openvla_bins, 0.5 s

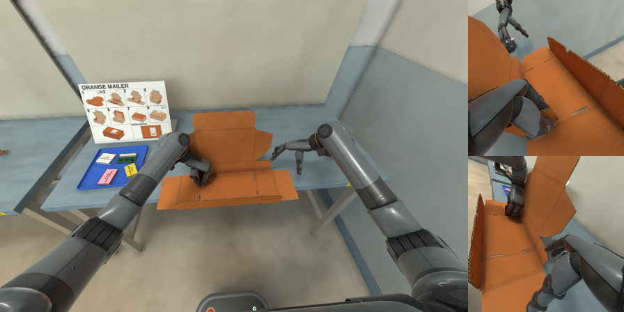R 217 33 714, -18 79 59, -75 -50 44, 96, tips 17 -13 122, 29 106 123, 6 107 125, -18 107 121. L -136 113 743, -4 81 58, -99 6 -15, 0, tips 18 -30 123, 23 -43 122, 6 -44 122, -13 -47 121. Base. Camera 1495, 0 -68 -73

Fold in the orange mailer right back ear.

120 142 152 86 106 133 255 128 128 128 128 128 128 128 128 128 128 128 128 128 128 128 128 128 128 0 128 128 128 128 128 128 128 128 128 128 128 128 128 128 128
